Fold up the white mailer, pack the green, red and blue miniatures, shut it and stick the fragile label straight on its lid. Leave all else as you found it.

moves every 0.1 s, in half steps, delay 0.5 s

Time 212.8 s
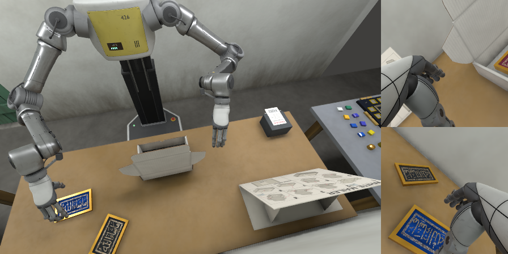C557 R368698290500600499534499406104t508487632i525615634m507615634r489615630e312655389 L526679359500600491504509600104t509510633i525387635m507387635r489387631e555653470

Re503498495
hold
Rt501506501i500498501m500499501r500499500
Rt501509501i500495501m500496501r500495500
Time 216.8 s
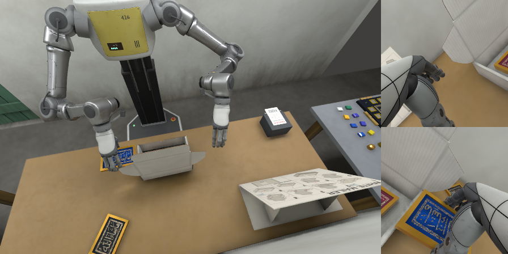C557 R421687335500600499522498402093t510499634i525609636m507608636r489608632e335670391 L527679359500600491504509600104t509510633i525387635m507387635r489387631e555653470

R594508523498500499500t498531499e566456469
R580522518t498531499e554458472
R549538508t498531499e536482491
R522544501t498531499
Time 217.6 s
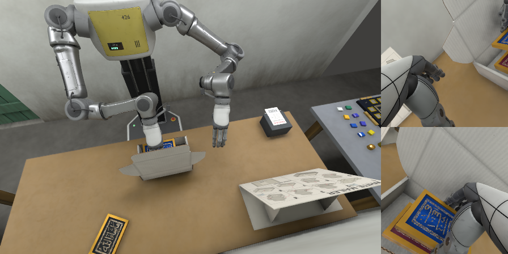C557 R464691345500600498522498402093t510499634i525609636m507608636r489608632e372663383 L527679359500600491504509600104t509510633i525387635m507387635r489387631e555653470

Rt497531499
Rt497531499
R497498500t497531499r500494501
R496500499t497531499i499484503
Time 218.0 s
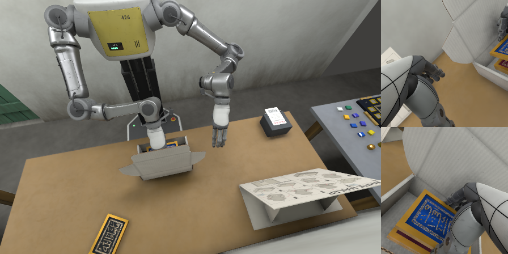C557 R466696344500600498522498402093t510499634i525609636m507608636r489608632e373664384 L526679359500600491504509600104t509510633i525387635m507387635r489387631e555653470

Rt497531499
R496498502t497531499
Rt497531499
Rt497531499
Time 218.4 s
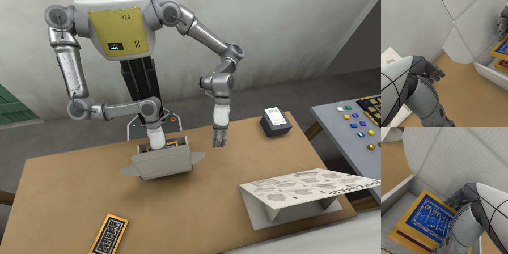C557 R466696344500600498522498402093t510499634i525609636m507608636r489608631e373664384 L527679359500600491504509600104t509510633i525387635m507387635r489387631e555653470

R499512502t496531499
R499540504t496531499
R501554506t496531499
R501548506t496531499
R499530504t496531499
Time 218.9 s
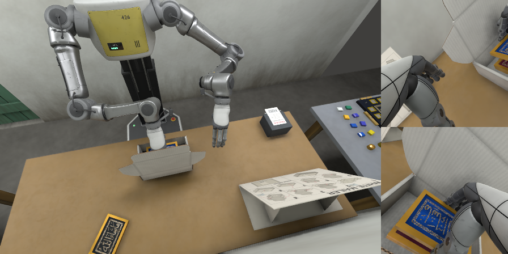C557 R466697344500600498522498402093t510499634i525609636m507608636r489608631e373664384 L527679359500600491504509600104t509510633i525387635m507387635r489387631e555653470

R498514503t496531499
Rt496531499
Rt496531499
Rt496531499
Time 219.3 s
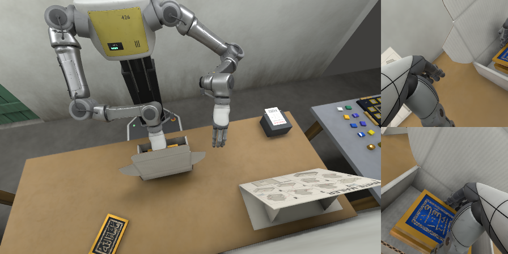C557 R466705344500600498522498402093t510499634i525609636m507608636r489608631e373667387 L527679359500600491504509600104t509510633i525387635m507387635r489387631e555653470

Rt497515501i500492502m500495501r500497500
Rt500501500i500499500m500499500r500500501
Rt500499500i500501500m500501500r500501500
hold
Rt500501500i500501500m500501500r500501500
Rt500500501i500501499m500502500r500502500
Rt500497501i500507497m500505499r500505499
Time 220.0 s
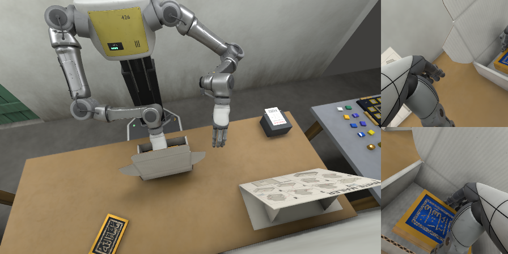C557 R466709345500600498522498402094t510498634i525609636m507608636r489608631e373668388 L527679359500600491504509600104t509510633i525387635m507387635r489387631e555653470

Rt499492499i500510496r500504500
Rt499493498i500512494r500502500
Rt499496499i500507497m499500500
Rt500499500i500500499m500499500
Ri500497501
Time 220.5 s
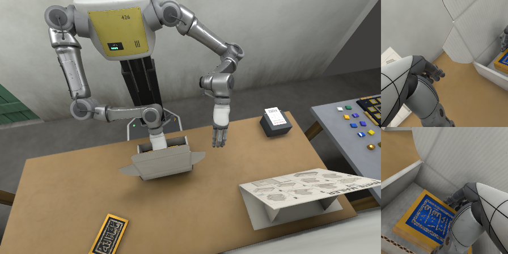C557 R466709345500600498522498402098t510496634i525611635m507610636r489610631e373668388 L527679359500600491504509600104t509510633i525387635m507387635r489387631e555653470

R499482502e505488489 L498488496498504506500t501494501i500503501m500503500r500505500
R499452502i501500500e506480482 L497470483493510520500t502490501i500507501m500507500r500508500
R498438503500496500500i500501499e502478480 L497458476491512530500t502488501i500510501m500510500r500511500
R498442506500484500500 L497456473490514532500t502489500i500510500m500511500r500511500
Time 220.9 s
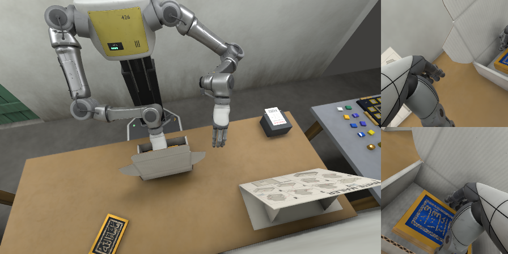C557 R466709345500600498522498402104t509489633i525617633m507614635r489614631e373668388 L527679359500600491504509600104t509510633i525387635m507387635r489387631e555653470

R497456508502474501500 L497456473490514532500t502489500i500510499m500511500r500511500
R496470509502468501500 L495454472490514532500t502489500i500510499m500511500r500511500
R498478513500464500500t500503501i500501499m500497500r499497500 L495454472490514532500t502489500i500510500m500511500r500511500
R497484518500464500500t501507501i501500499m500493500r499493500 L498456472490514532500t502489500i501510500m500511500r500511500
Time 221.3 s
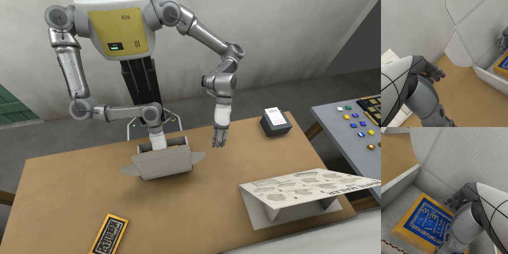C557 R466704344501600498522498402104t509489633i525611635m507613635r489613631e373666386 L526676357493599489507511599098t510505634i524390636m507390635r489391631e555652470

R497488522500464500500t501510501m500490500r500495500 L498458472490514532500t502490500i500511500m500511500r500511500
R497492522500464500500t501505500m500494500r500495500 L495458472490514532500t501492500i500511500m500511500r500510500
R497496522503464500500t501503499i500504498m500496500r500496500e472482485 L492460473490514532500t500499500i500502500m500501500r500504500
R497496525503464500500t500501500i500504498r500496500e474480484 L489460470490514532500t501489498i500507499m500503499r500504500
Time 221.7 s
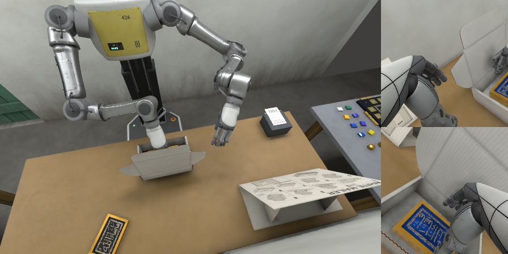C557 R466694346500600499538499408104t509489633i524608636m507613635r489613631e369662382 L525667351468593485514521597070t512491634i524404635m507404635r489405631e557649467

R497496522500464500500t500504500i500506498m500498500 L479464468490512527500t500501500i500502500m500502500r499501500
R498498523500464500500t500511501i500502499m500496500 L465470466492510521500t499500500i500501500m500501500r499502500
R500498524503464500500t500499500i500506498m500500501 L458480470495506514500t500491498i500506499m500504499
R501500523503466500500t500497500i500504498 L453496476498502506500t500501500i500501500m500501500
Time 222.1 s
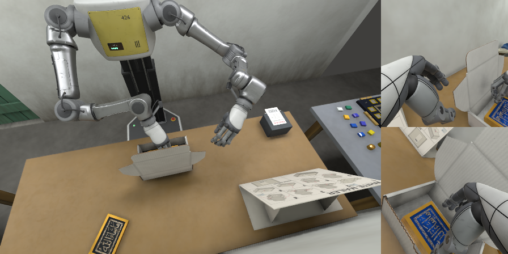C557 R466692350500600498562498422089t510498634i525603637m507604635r489607631e363660379 L524657344444581483518532593045t514478634i525417635m507418635r489418631e555649460

R504500522501466498500m500502500 L462504488t500498500i500502500
R507498522500464500500i501505498 L480502498t500493499i500504500m500503500
R507500522500464500500i501505498 Lt499503501i500499501m500501501
R508502520502464501500
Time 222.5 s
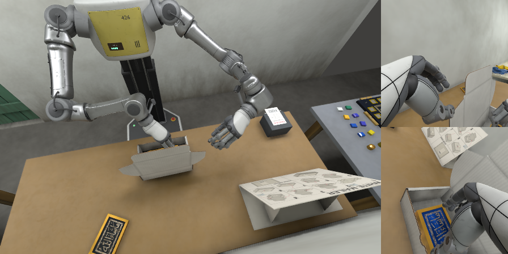C557 R467692355500600498582499442084t511502634i524603637m507602635r489604631e358656376 L519649336427566484519542589038t514476634i525421635m507420635r488422631e550651450

R508502520503464500500t500504500i500507498m500498500
R511502520501464498500t500513501i500502500m500496500 Li500499500
R512502521500468500500t501521500i500496501m500494500
R515504523500476500500t499496499i500506498m500502500
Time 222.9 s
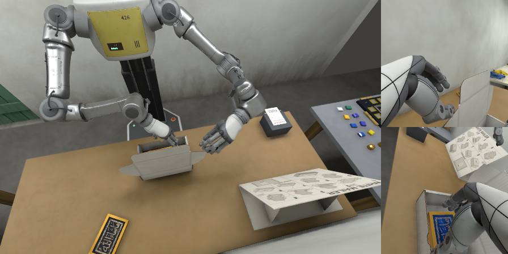C557 R468692359500600499594499466087t510500634i524603637m507603635r489604631e356652373 L512649333425564484519543588032t515472633i525424635m507422635r488422631e547653446

R512502521500486500500i500503498
R506500512i500504498
Ri500503498
Ri500504498
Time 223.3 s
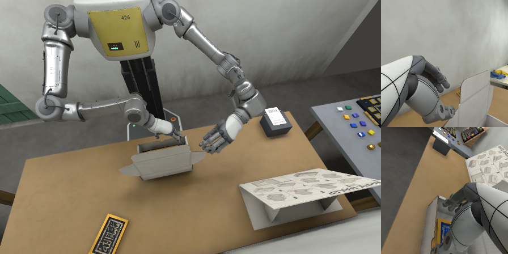C557 R470693364500600499600500494083t511504634i525605637m507601635r489604631e357646370 L512649333425564484519544588037t514476634i525423636m507423636r488422631e547653446

hold
R496498502
Rt500503501i501507498m500499500 L494500501
R498506499t500509501i501504499m500497500 L475510494
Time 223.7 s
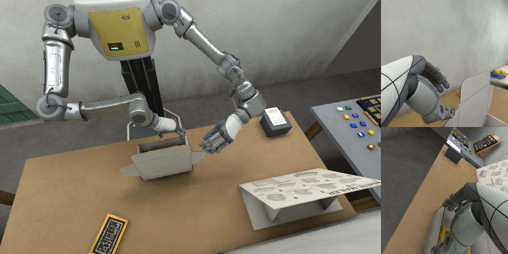C557 R473694367500600499600500506086t511501634i524604637m507603635r489604631e360644369 L512649333425564484519544588037t514476634i525423636m507423636r488422631e547653446

R500514497503502500500t500515501i500501500m500495500 L450522487502500501500
R498522499t500512500 L433530480503500500500
R497528500500500500500t499492499i500501498m500502500 L429534479
R498530503i501498498m500504500 L437530482
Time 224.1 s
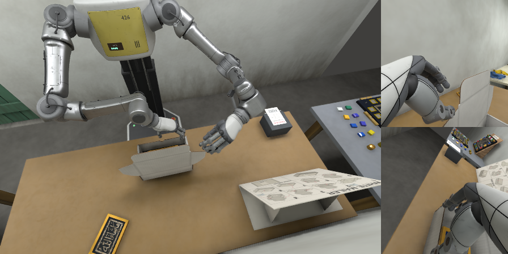C557 R473694367500600499600500506087t510500633i524603637m507603635r489604631e360644369 L512649333425564484519544588037t514476634i525423636m507423636r488422631e548653446

R497538505i501495498e505510506 L450524487
R496536502i501492500 L473512493487504501500
R497534500i502490501 L493504500473510503500
Ri502487502 L502500504468512504500
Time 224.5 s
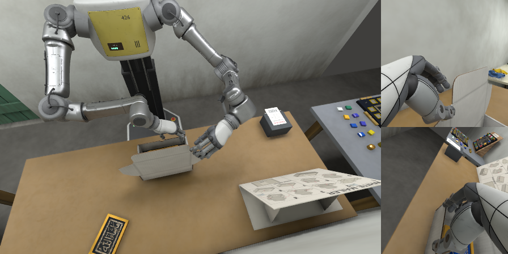C557 R474697367500600501600500505073t512513635i524606637m507598635r489604631e360646370 L501655329425565485519542589037t514476634i525423636m507423636r488422631e544656444

Rt500509501i501500502m500497500r500502500 L504498505466514503500
Rt501520501i501496503m500495500r500499500 L502498504466514503500
Rt500516501i501496503 L499498504468514504500
Rt500515500i500486505m500495500r500499500 L498500506468516504500
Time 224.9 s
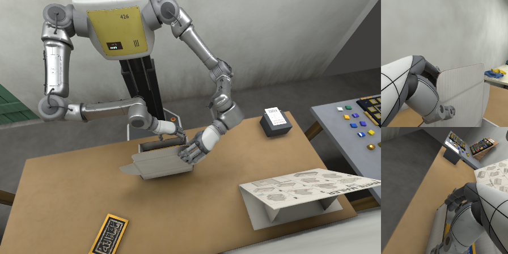C557 R474699367506600500600494505091t510500634i523611632m507602635r489604631e359648371 L492659327425563483521548585037t514476634i525423636m507423636r488422631e539661441

R495522504t498503499i500487504m500498500 L499500509467518501500
Rt497484499i501479505m500503500r500499500 L499502509470518498500
Rt497480499m500506500r500501500 L499504509470520498500
Ri501474505m500506500r500501500 L499506504471520496500
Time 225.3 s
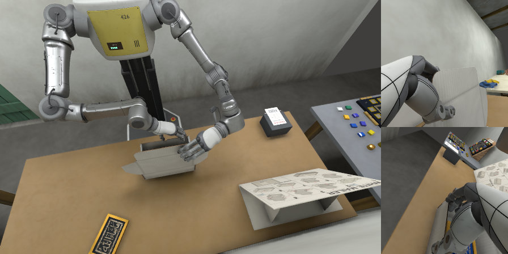C557 R474700367506600500600494505082t512511635i524620631m507600635r489604631e359649372 L492658328421556475527569567037t514476634i525423636m507423636r488422631e533666440

Rt499492499i501471505m500505500r500501500 L499508502472520495500
Rt499495499i501469505m500501500 L497508500471522492500t500501500i501503499
Rt499496499i501466504m500499500 L497510500470524491500i502505499
Ri501464504 L497512500471522489500t499503501i502507499
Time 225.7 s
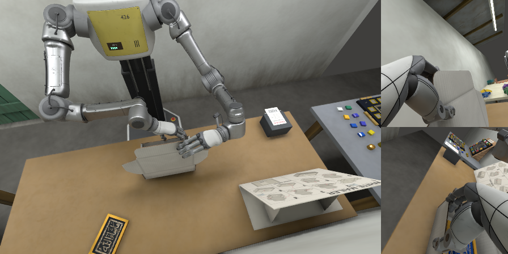C557 R474700367506600500600494505082t512511635i524620631m506599635r489603631e359649372 L492658329417549473534583545037t514476634i525422636m507423636r488422631e527669436

Ri501462504 L496514499472522488500t499505501i502508499
Ri501462503 L496518502472522485500t499507501i502510498
Rt500501500i500461502 L495522504472518485500t498509501i502511498
Rt500502501i500459502 L497528505471510489500t498510501i502512498
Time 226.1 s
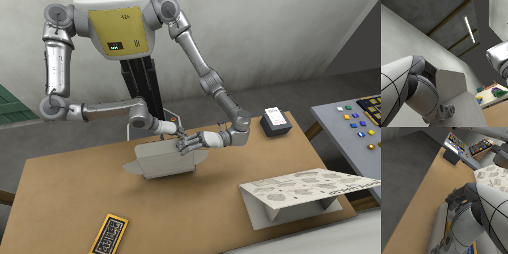C557 R475700367507600500600493505095t510500634i524617632m506604635r489604631e359649372 L492659330415546475542588520036t515473634i523418636m507423636r488422631e524666429

Ri500503501 L498534506473502493500t498511501i501512498
Ri500523501m501498500 L498538506484492501500i501512499
Rt500501500i500526500 L500540503499482509500t498510501
Rt500501500 L502540497509478511500i500511498m500502499e493532527
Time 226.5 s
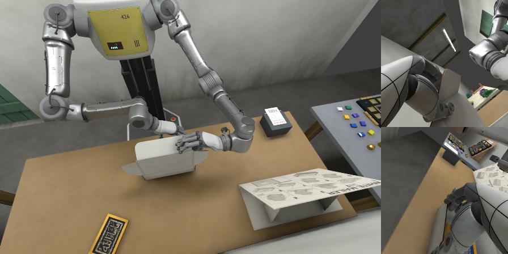C557 R475700367506600500600494505090t510497633i526604635m506604635r489604631e359649372 L491662331416549477551586495034t515470634i524418636m507423636r488422631e523659420

Ri500506499m502497501 L502536494515480510500t498510500i499508498m500504498r501499500e495526524
Rm503497501 L501516498508498499500i499506498r501502500e503496500
L501494506499516484500t499508500i499504499
Rm503496500 L503480507493526478500t499508500i499500500m500508498r502505499
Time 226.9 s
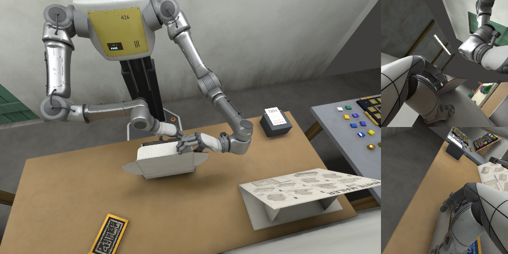C557 R473703367501600500600499505083t510499634i525592637m505604635r489604631e360648372 L491667331417545467552584484037t514475634i526422636m507420636r488422631e521661421

L506470509491528479500i499498499
Rm502497500 L512466511494522481500t500503499i499497499
L520468514501514488500i499498500m500497501r500499500
L537474514513502499500i499500501m500499501
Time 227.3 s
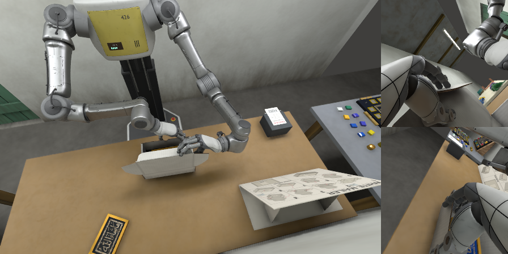C557 R473703367500600500600500504087t510499634i525602635m505604635r489604631e361648371 L492670330417543464549587491046t513482634i527425635m507414636r487414632e520666425

L550480513523490509500t500493500i499503500m500500501r499503500
Ri499501500m500499500 L557484513527484514500t501491500m500502500r499507500
L555488509527482514500t501490500i500504500m500503500
Rm499499500 L547498499523478506500t500492499i501500500m500499499r500496500
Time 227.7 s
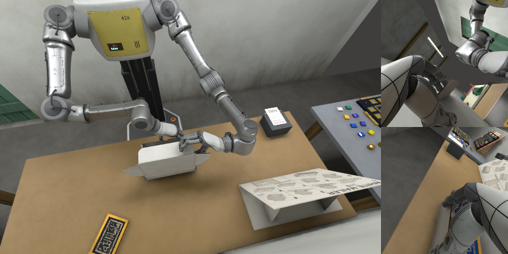C557 R474703367500600500600500505086t510499634i525602635m508602635r489604631e361648371 L494664332418552475557579478051t512488634i525421634m507421634r489419631e524657418

Rm499500500 L539508491516474494500t500501501i501494501m500496500
L535514485514470488500
L533516482515468486500t499505501
L534518480515470486500t499504500e520498524
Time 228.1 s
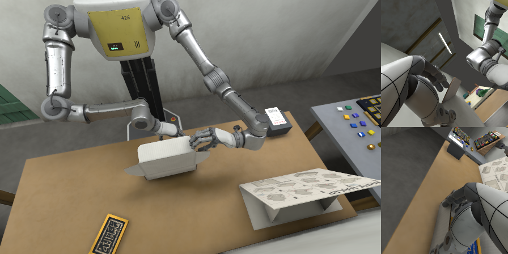C557 R474703367500600500600500505086t510499634i525602635m508602635r489604631e361648371 L506660335416549478552586495043t513481634i524423635m507421635r488423631e528654420

L530524482512472486500
L510550493506482492500t500501500
Rm500501500 L490570503t500499500
L487550505
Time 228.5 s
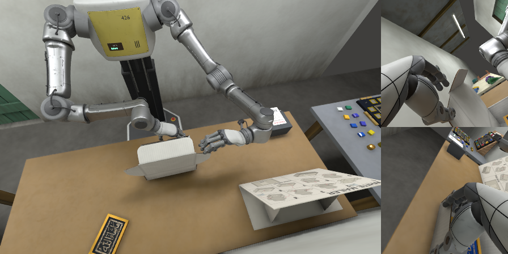C557 R473703367500600500600500505087t510499634i525603635m506602635r489604631e361648371 L515663331423556469553583518045t514479634i525418636m507418635r489417631e533656427

L492516504
hold
hold
hold
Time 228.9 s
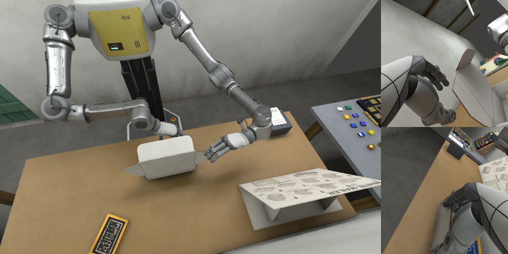C557 R473703367500600500600500505087t510499634i525603635m506602635r489604631e361648371 L520672328433564462555577532049t513482634i525417636m507417635r489417631e536658432

hold
hold
L496496502
hold
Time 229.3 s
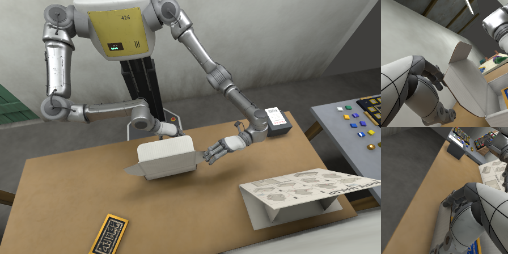C557 R473703367500600500600500505087t510499634i525603635m506603635r489604631e361648371 L519677328434564461555577532048t513481634i525417636m507417635r489417631e534660432

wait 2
L514506515
L529512528501498498500
L517514542
L496512551
Ri500499500 L482512553
L474516550i500501500
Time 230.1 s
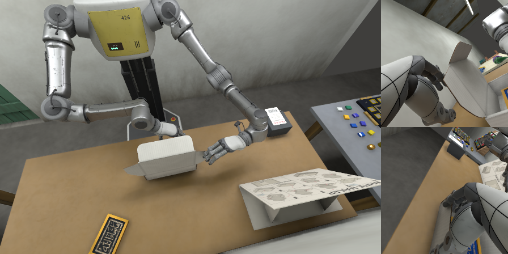C557 R473703367500600500600500505087t510499634i525603635m506603635r489604631e361648371 L520677329434564461555577532048t513481634i525417636m507417635r489417631e534660432

L467520543
Ri500501500 L462520537
L454516524e489522526
L445510508i500502499e486516512
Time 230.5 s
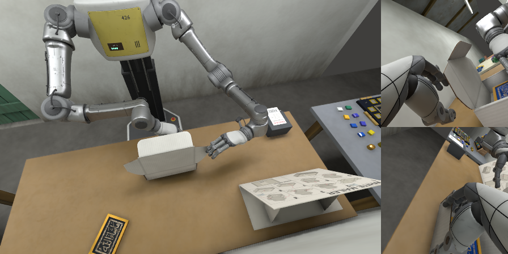C557 R474703367500600500600500505087t510499634i525603635m506603635r489604631e361648371 L523680338435565461555576533048t513481634i525417636m507417635r489417631e536664440

Ri500503500 L444502492
L445496481
L447494475
L457494474i501498501
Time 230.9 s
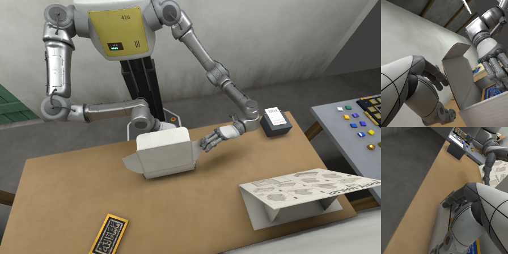C557 R473703367500600500600500505086t510499634i525601636m506603635r489604631e361648371 L516684346435565461555576534048t513481634i524417636m507417635r489417631e535671451

Ri500499500 L500496500
R498492503 L548498526i501497501
R499466504m501502500 L573498532i501497501
R493438500500500500500t500502500 L571496528
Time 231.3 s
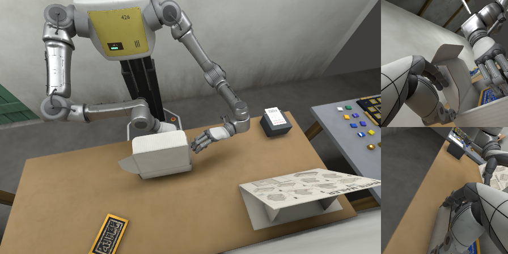C557 R473703367500600500600500505088t510499634i525604636m506602635r489604631e361648371 L505685344434565461555576533046t513481634i524420634m507417635r489417631e531674453

R459438488503508495500t500501500 L533498540501502496500
R422450479506516492500m500499500 L490498559504502491500i499501500
R396468473508520489500t500499500m500499500 L455496574511502481500e520506578
R389482470509522487500 L439496579515504472500
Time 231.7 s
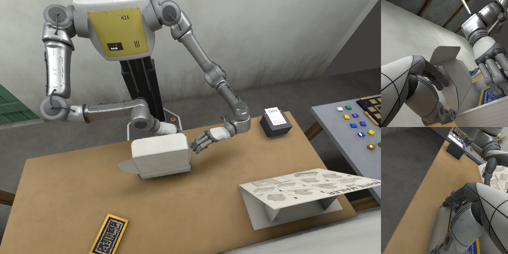C557 R473702367500600501600500505087t510499634i525603636m506602635r489604631e361648371 L509685345434565461555576533047t513481634i525418635m507417635r489417631e531674453

R389488470509524487500 L420502564518504468500
R391490467508524489500 L407504537518504468500
R394490459509524487500 L397506518516504470500
R397488451509526487500 L393506505516504470500
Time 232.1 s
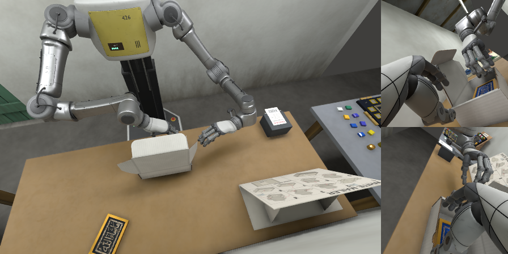C557 R463690363505600503600496497086t510500634i525603636m507603635r489604631e350644370 L514685355437569463559573535048t513481634i525417636m507417635r489417631e535673460

R403484443509526487500 L391502494518504468500
R413480433509524487500 L392502487516504467500e480498415
R430478419509524487500 L393502481516504467500e464502399
R448476407508524489500 L396504478516504470500e454500392
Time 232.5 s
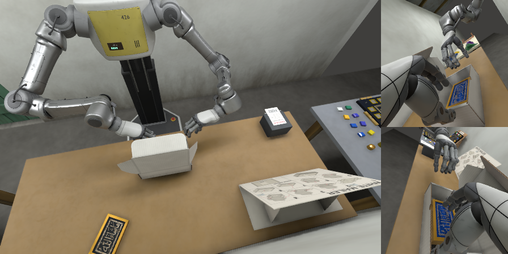C557 R440687357516599507597486478087t510499634i525603636m507603635r489604631e324645376 L497686367456586475576551541048t513481634i524417636m507417635r489417631e540672473

R469476399508524489500 L403508478515504472500e446498393
R483474400508524489500 L411514481514504473500
R503474409505522489500 L429518486507502483500
R523478430503516492500 L451520492502502494500
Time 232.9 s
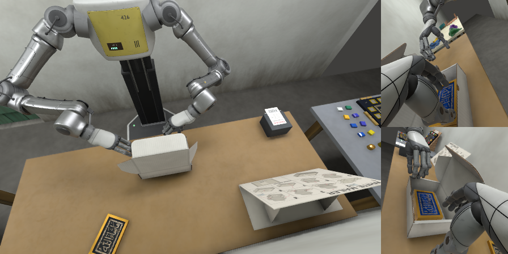C557 R420683343528596510589478459087t510499634i525603636m507603635r489604631e305641385 L474688366478597488586525543048t513481634i524417636m507417635r489417631e539670461

R544484470501508496500 L476514500
R553492505500504500500
R536496515
hold
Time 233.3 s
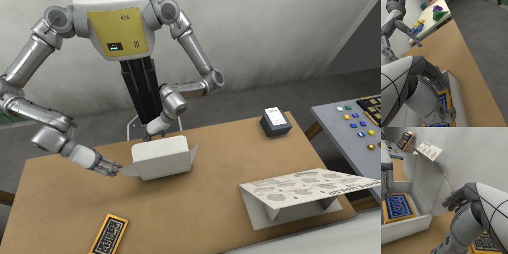C557 R414678321538592511578474443087t510499634i525603636m507603635r489604631e304637384 L454691361499600500591501542048t513481634i524417636m507417635r489417631e528670439

hold
R500500503
hold
hold
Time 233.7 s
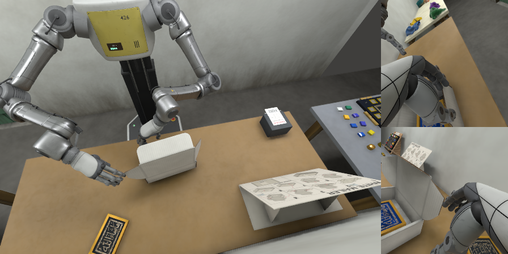C557 R422675315541590510574473438087t510499634i525603636m507603635r489604631e312639379 L450694361500600500591500542048t513481634i524417636m507417635r489417631e523671435

R504498505 L503498502
R505498506 L505500503
L503500502
hold
